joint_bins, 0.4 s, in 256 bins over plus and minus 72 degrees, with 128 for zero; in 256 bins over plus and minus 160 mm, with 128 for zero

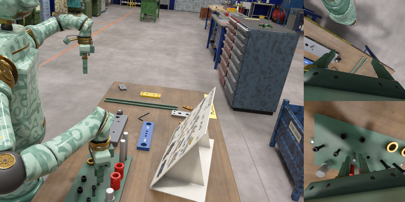R joints 36 66 -41 124 107 -116 76, 361 -326 53, -1 0 -100, -18 98 0, 25. L joints 116 69 -93 136 146 -118 108, 320 269 239, 0 0 -100, 0 100 0, 110. Torso joints 363. Base. Camera 327 -1037 663, 24 88 -42, 97 -22 9

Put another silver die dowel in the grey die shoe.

128 128 127 128 126 128 128 0 128 128 128 128 128 128 128 255 128 128 128 128
